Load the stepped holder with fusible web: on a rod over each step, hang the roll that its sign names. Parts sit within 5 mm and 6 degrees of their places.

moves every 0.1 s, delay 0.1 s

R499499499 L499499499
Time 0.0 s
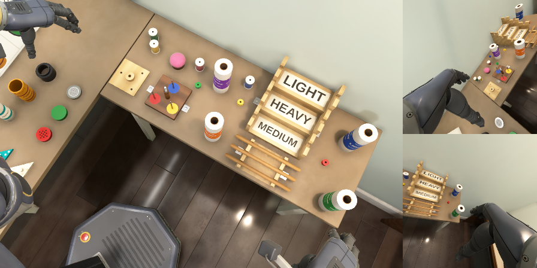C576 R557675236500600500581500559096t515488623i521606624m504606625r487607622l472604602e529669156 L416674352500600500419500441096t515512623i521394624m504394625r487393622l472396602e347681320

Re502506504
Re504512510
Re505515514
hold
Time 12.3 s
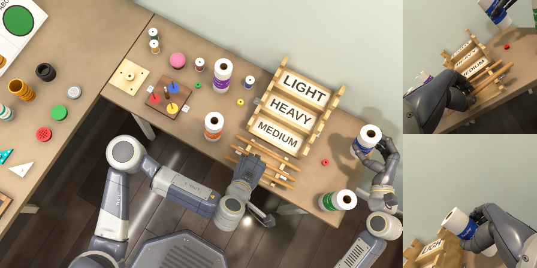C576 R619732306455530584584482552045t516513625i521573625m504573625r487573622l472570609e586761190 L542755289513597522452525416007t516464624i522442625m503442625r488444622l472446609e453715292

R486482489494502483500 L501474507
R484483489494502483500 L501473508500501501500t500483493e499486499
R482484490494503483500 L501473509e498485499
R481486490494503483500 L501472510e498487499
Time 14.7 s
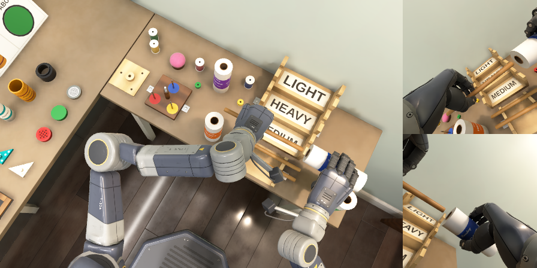C576 R584712286543566561533425557045t515513625i521573625m504573625r488572622l472570609e595746192 L539712311510598519446521418007t516464624i522442625m504442625r488444622l472446609e446697290

R496496500499499499500 L502496497502500503500
R497497500499500499500 L502497498502500502500
R495498502 L503498497
R492499503500500499500 L504499496500500501500
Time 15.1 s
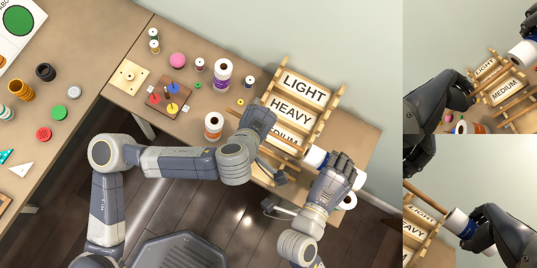C576 R583711286544567560532426559045t515513625i521573625m504573625r488572622l472570609e595744193 L540711310506598521445521419007t516464624i522442625m504442625r488444622l472446609e449695290

R488499505e498495508 L507500495e508496497
R484498507e497494512 L510500493
R481498510t498520496e494494517 L513500491
R479499511e492495519 L515500490
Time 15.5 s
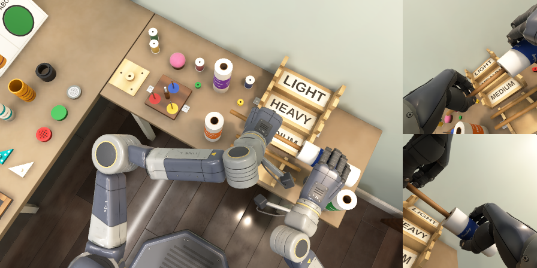C576 R579711289544566560531426559045t515513625i521573625m504573625r488572622l472570609e594742197 L543711309505598521445520419007t516464624i522442625m504442625r488444622l472446609e452694289

R480499510e492496517 L513500491
R483499508e493496514 L511500492
R488499506 L508500494
R493499503 L504500496
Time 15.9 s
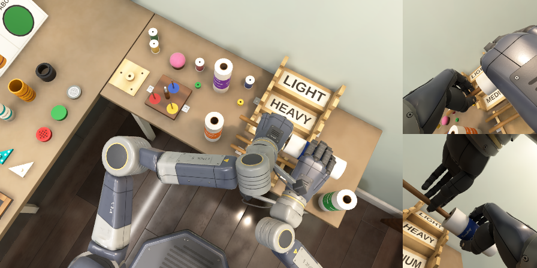C576 R571711294544566560531426559045t515512624i521572625m504572625r488572622l472570609e590740205 L549711305505598521445520419007t516464624i522442625m504442625r488444622l472446609e459693287

R496499501
L500499499
hold
hold
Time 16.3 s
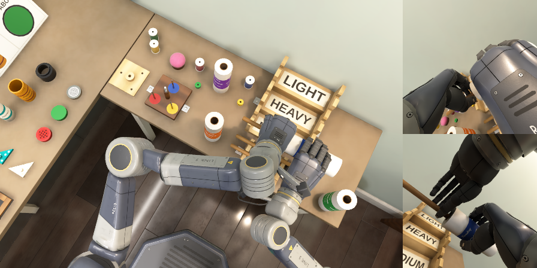C576 R569711295545566560531426559045t515512624i521572625m504572625r488572622l472570609e589739207 L551711304505598521445520419007t516464624i522442625m504442625r488444622l472446609e460693287

L499500498t499487496i499508497m500504498
L499501498t500496499i500503499m500501499r500501500
Lt500501500i500499500m500499500r500499500l500499500
L498500500t500502500i500498500m500498500r500497500l500497500
Rt500521497m500495498 L494500502499504500500t500503500i500497500m500497500r500496500l500496500
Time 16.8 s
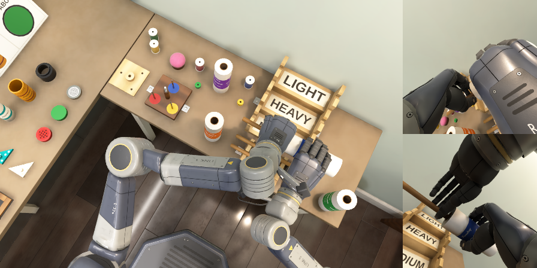C576 R569711295544566560531426559045t514512624i521572625m504572625r488572622l472570609e589739206 L551712304505598521445520419009t516465624i521441625m504442625r488443622l472445609e460693287

L488501506499508501500t500503500i500496500m500496500r500495500l500495500
L476505514498511502500t500511500i500488500m500488500r500488500l500486500
L466509519496514502500t500518500i500481500m500486500r500483500l499481501
L459510522496516501500t499524500i500476500m500476500r500479500l498474500e453522510
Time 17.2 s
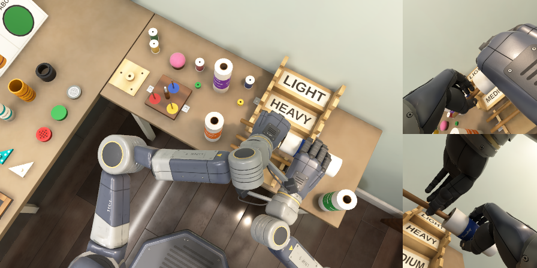C576 R569711295544566560531426559045t514512624i521572625m504572625r488572622l472570609e589739206 L545713307506598518437518425020t516471624i521435626m504436625r488436622l472438609e453696289

L457510522496516502500t499523500i500478500m500481501r500477500l500476498e454523506
L457510520497516502500m500484500e458522502
L459510516497516502500r500491500l502493498
L465508509496516502500
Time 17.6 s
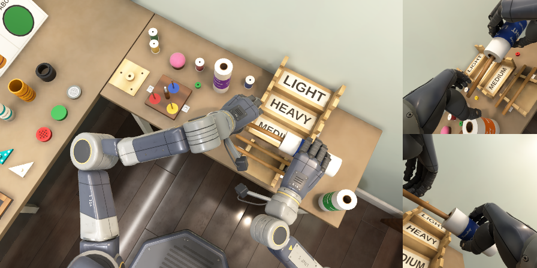C576 R569711295544566560531426559045t514512624i521572625m504572625r488572622l472570609e589739206 L527718317507599511420512441073t515498625i521408626m504411626r487409622l471407608e433706292

L472506501496516502500m500498500
L481503493497516502500
R498499499t501521497i499491498m501496499 L489500489497516502500
R494499502 L496498493498516502500
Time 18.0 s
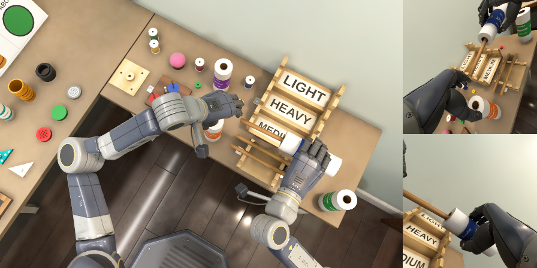C576 R569711295544566560531426559045t514512624i521572625m504572625r488572622l472570609e589739206 L515721318506600504408507462078t515500625i521406626m504407626r487407622l473406608e424714291

R488499505 L500497500499517501500
R480499510 L502496504500517500500
R473499515e485492522 L504494504500517500500e514495502
R471499515e482491523 L503495503500516501500
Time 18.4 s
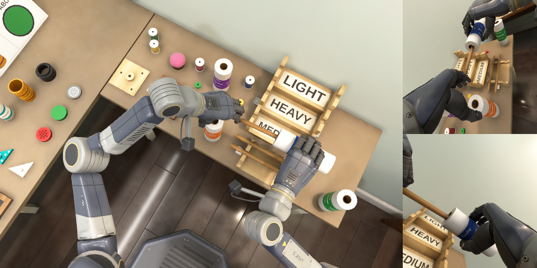C576 R564711298544566560531426559045t515512624i520572625m505572625r488572622l472570609e586738211 L514720317506600501401506486079t515500625i521406626m504406626r487407622l473406608e427715292

R474499513e484493519 L503496503500513500500
R481499509 L502497501500507500500
R489499505
R495499502 L500499499501500500500
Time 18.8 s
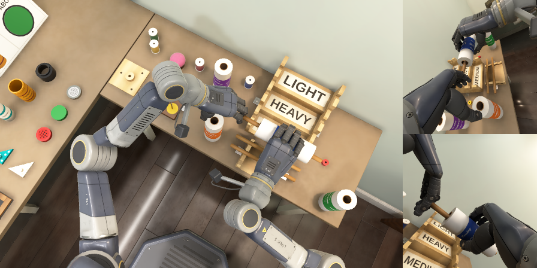C576 R553711304544566560531426559045t515512624i520572625m505572625r488572622l472570609e579735220 L515718319505600499400505505079t515500625i521406626m504406626r487407622l473406608e432712293

R499499502 L498499500
R507501510 L489497505
R514504522500500501500 L480496510499499499500
R521506534e500498501 L481498509494495495500
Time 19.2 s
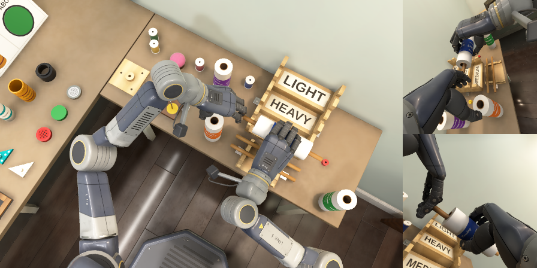C576 R553712307544566560531426559045t515512624i520572625m505572625r488572622l472570609e578735221 L513718320505600500400505506079t515500625i521406626m504406626r487407622l473406608e431712293

R525507542e498496503 L488502504490491492500
R528508545499500500500e495494506 L492503501489490491500
R527509544e491494509 L494503500489489490500
R526510544500499501500e489492511 L494503499488489490500
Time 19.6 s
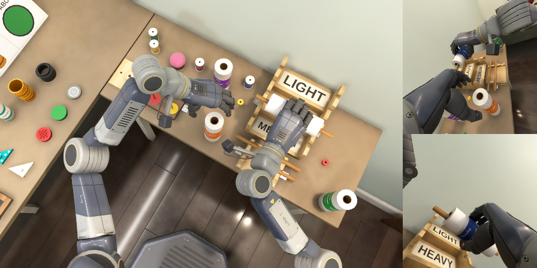C576 R563715325544568559532427560045t515512624i520572625m505572625r488572622l472570609e577733222 L508718322516598489401515493079t515500625i521406626m504406626r487407622l473406608e425718292

R527511544500499501500e485490514 L494503499488489490500
R526511542e481489516 L495503500489489490500
R523513538500500500500e478488516 L495503500489490490500
R516515525 L494503499489490490500
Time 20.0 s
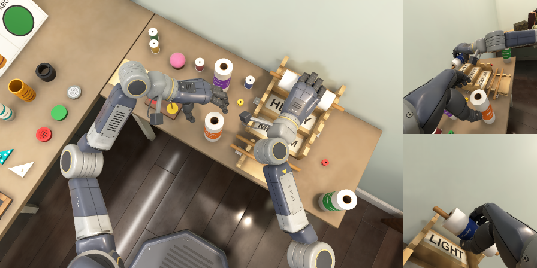C576 R573720342543569558533428561045t515512624i520572625m505572625r488572622l472570609e571729228 L506720322532592478407526475079t515500625i521406626m504406626r487407622l473406608e419728289

R508517512 L494503498490490491500
R503518503 L496502498492493493500
R501518499 L498501498495496495500
R500516498 L499500499497498498500
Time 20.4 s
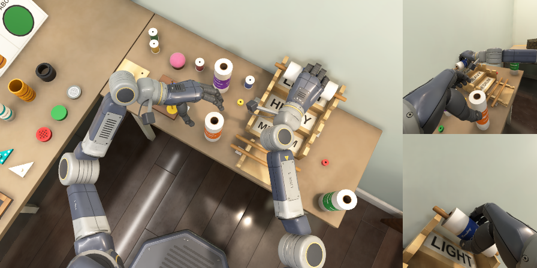C576 R579729353543569558533428561045t515512624i520572625m505572625r488572622l472570609e566729231 L504721322549581469417534456079t515500625i521406626m504406626r487407622l473406608e414738285

R500513498 L500500498499499500500
R499507498
hold
L500499499
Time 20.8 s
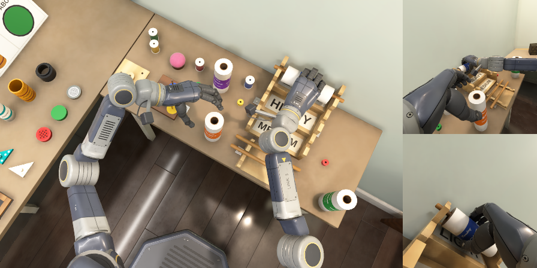C576 R579735353543569558533428561045t515512624i520572625m505572625r488572622l472570609e566732230 L504721322552579468418534454079t515500625i521406626m504406626r487407622l473406608e414739285

R500499498
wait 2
R501499497 L501499498
L502499497
hold
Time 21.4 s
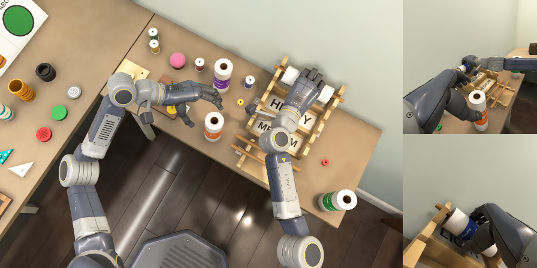C576 R579735352543569558533428561045t515513624i520572625m505573625r488572622l472570609e566732230 L504721322552580468418534454079t515500625i521406626m504406626r487407622l473406608e414739285

hold
hold
R501500497t499510499i500495499m500498499r500498499 L499501499498497497500
R500501497t500499500i500499500m500499500r500499500 L497502498495494495500e493512493
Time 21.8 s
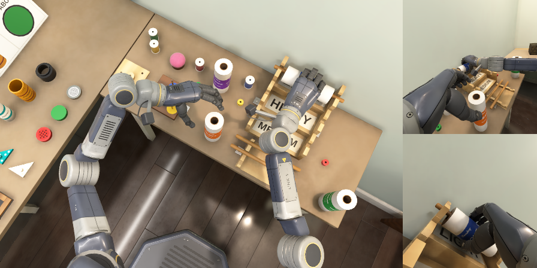C576 R579735352543569558533428561045t515513624i520573625m505573625r488572622l472570609e566732230 L504721322552580468418534454079t515500625i521406626m504406626r487407622l473406608e414739285

R500501497t500498500i500501500m500501500r500501500l500502500 L496503498493492493500
R498499495t500497500i500502500m500503500r500503500l500503500 L495504499491490491500
R495494490t500497500i500503500m500504500r500504500l500505500 L495504499490489490500
R493488486t500495500i500508500m500509500r500508500l500509500 L496505498490489490500
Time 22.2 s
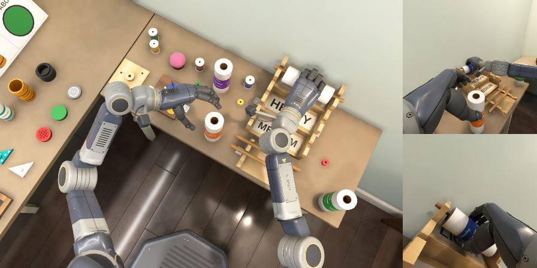C576 R579735352543569558533428561051t515510624i521576625m505576626r488575622l473571609e566733229 L503722322563570467428537441079t515500625i521406626m504406626r487407622l473406608e411746280

R491484482t500499500i500507500m500508499r500509500l500513500e510498495 L496505498490489490500
R490484479499500501500t500501500m500505500 L496505498490489490500
R488490472496500503500i500502500 L495506498490488490500e495522481
R485499465493499506500t500502500l500502500 L495506497490489490500e495522479
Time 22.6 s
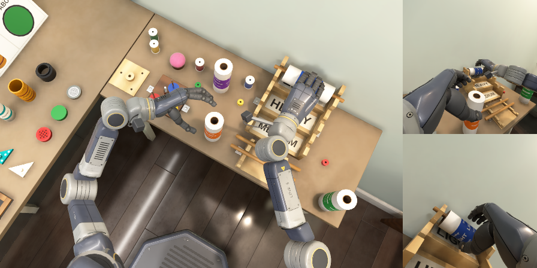C576 R576730346543569558533428561062t515507624i521584625m505584625r488583622l472583609e571733226 L502724322577556469443537426079t515500625i521406626m504406626r487407622l473406608e408757273

R484504461491499507500i500499500 L494507496490489490500
R484505460491500507500 L494509496490489490500
R483506460491500507500e508506491 L493511495490489490500
R483506460491500507500m499499500e508504492 L492512494490489491500
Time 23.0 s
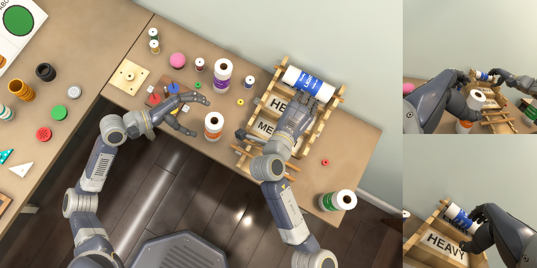C576 R568731329535579550539439569060t515510624i521584625m505585626r488585622l473587609e576737221 L499727321590537477465530411079t515500625i521406626m504406626r487407622l473406608e407768262

R483507459490500507500e506505493 L492513494490489491500
R483507459490500508500e504506494 L492515494490489490500
R484507460490500508500e503505495 L491517494490489490500
R484509461490500507500e503505495 L491519494490490490500
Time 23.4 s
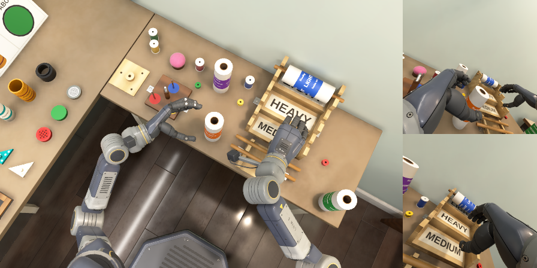C576 R561734313528587540543452576059t515510624i521584625m504584626r488585622l473587609e579740218 L496732320597522488483521404079t515500625i521406626m504406626r487407622l473406608e411779248

R484509461491499507500 L490519495490490490500
R485508463491500507500 L490519497491490491500
R487506470493500506500 L492515499493492493500
R490504479495500504500 L495510499494494495500
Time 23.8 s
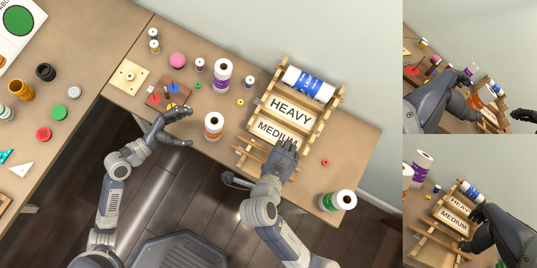C576 R553738294517595526548469582059t515510624i521584625m504584626r488585622l473587609e580743216 L491741319600504503503506400079t515500625i521406626m504406626r487407622l473406608e422788231

R495502489497500502500 L497505499
L499502499
L500500500
hold
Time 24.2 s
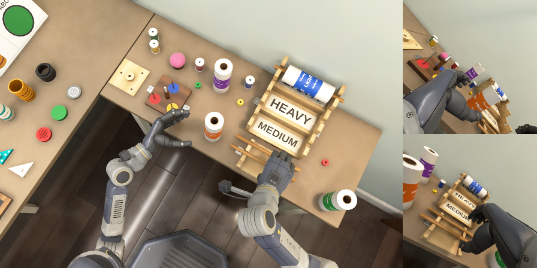C576 R550739288513597522548474584059t515510624i521584625m504584626r488585622l473587609e579744215 L490743319600500509509500400079t515500625i521406626m504406626r487407622l473406608e426790226

hold
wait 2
R500500500 L499500499
hold
hold
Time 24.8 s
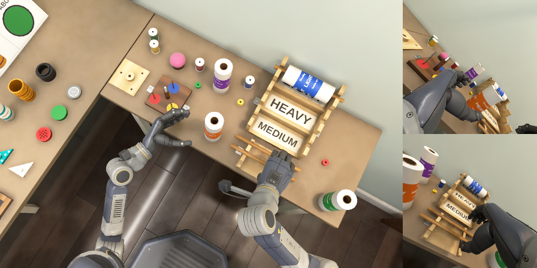C576 R550739288513597522548474584059t515510624i521584625m504584626r488585622l473587609e579744216 L490743319600500508508500400079t515500625i521406626m504406626r487407622l473406608e426790226

hold
R500502499t500509500i500492500m500491500r500492500l500491500 Lt500496500i500504500m500505500r500504500l500505502
R500506500t500512500i500488500m500488500r500488500l500488500
R501511502t500512500i500488500m500487500r500488500l500489500 Lt500496500i500504500m500505500r500504500
R502516503t500510500i500488500m500488500r500488500l500488500 L501499500t500496500i500504500m500503500r500504500l500501500
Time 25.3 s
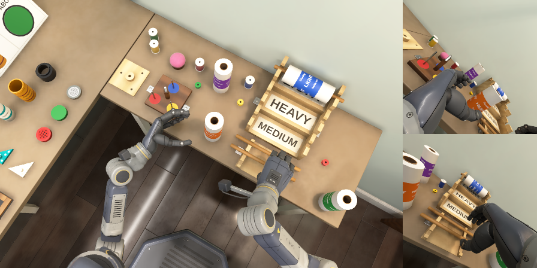C576 R550741289513597522548474584045t515517624i521577625m504576626r488578622l473579609e579745215 L490744319600500509509500400072t515497625i521409626m504410626r487410622l473410609e426790226

R503519503t500509500i500495500m500494500r500494500l500495500e502509492 L505500500t500498500i500501500m500501500
R503520504t500502500i500495500m500496500r500494500l500495500 L509501500t501491500i500504500m500503499
R502519504t500503500 L514502500t500498500i500501500m500501500
R502518503t500502499m500498499 L517502500t500492500i500505500m500503500
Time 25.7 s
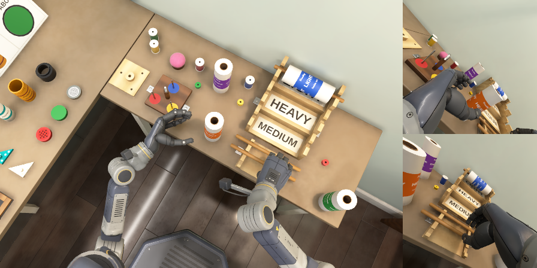C576 R551749291513597522548474584024t516527624i521567625m504566626r488567622l473569609e580749212 L492744319600500508508500400065t515493625i521413626m504413625r488413622l473415610e426790227

R502515502t500509498i500495499m500497499l500499500 L518502500t500503500i499500500m500499500l499496499
R501512502t500501500i500498500m500499500 L518502501i500499500m500499500
R501510501t500505499i500497499m500499499 L519502501l499496499
R501510501t499497501i500502500m500501500 L519502500
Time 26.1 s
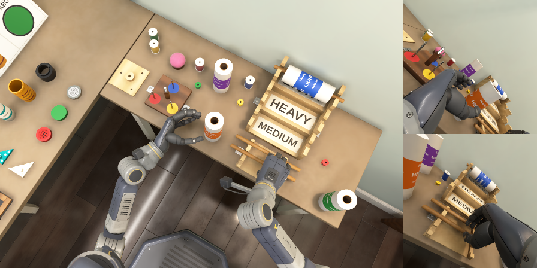C576 R552756292513597522548474584016t516532623i521562625m504563625r488565622l473567609e579753210 L500745320600500508508500400062t515491625i521415626m504414625r488413622l473412610e426790229

R502511502 L518501500
R502512502 L517501501
R501509501 L514500501
R500505500 L510499500
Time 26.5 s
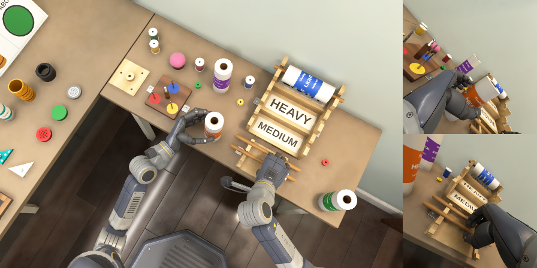C576 R553761293513597522548474584019t515530624i521564625m504564625r488565622l473567609e579756208 L508746321600500508508500400064t515493625i521414626m504413625r488413622l472410609e426789233

R500502500 L505499499
hold
R500501499499500501500t501500500
hold
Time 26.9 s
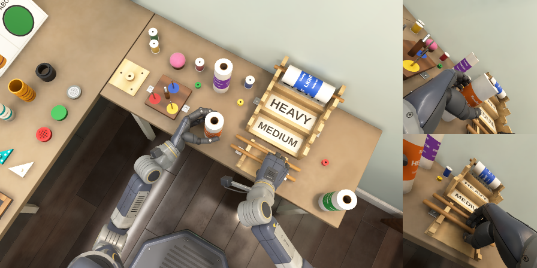C576 R553762294513597522548474584020t515529624i521564625m504564625r488565622l473567609e578757207 L511746321600500508508500400064t515493625i521414626m504413625r488413622l472410609e427789234

hold
Rt500503500i500497500m500496500r500495500l500496500 Lt500496500i500503500m500504500r500504500l500503500
Rt500504500i500496500r500494500l500495500 Li500504500m500505500l500504500
Ri500496500m500495500r500494500l500495500 Lt500496500i500504500m500505500r500505500l500504500
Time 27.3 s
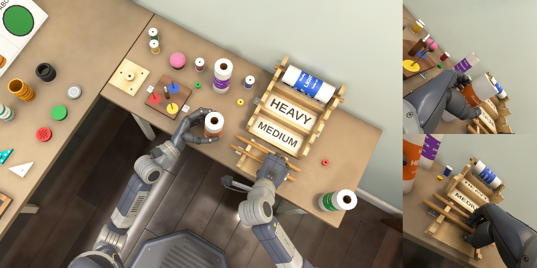C576 R553762293512597521549476584016t515531624i521562625m504562625r488562622l473565609e578757207 L511746321600500509509500400061t515491625i521415626m504415625r488415622l472413609e427789234

Rt500503500i500496500m500498500r500494499l500495500 Lt500496500i500504500m500505500r500505500l500504500
Rt500503500i500496500m500501500r500499499l500495500 Lt500496500i500505500m500505500r500505500l500505500
Rt500503500i500501500r500500499l500495500 Lt500496500i500505500m500505500r500505500l500504500
Rt500499500i500499500m500499500r500499499l500496500 Lt500502500i500505500m500505500r500506500l500504500
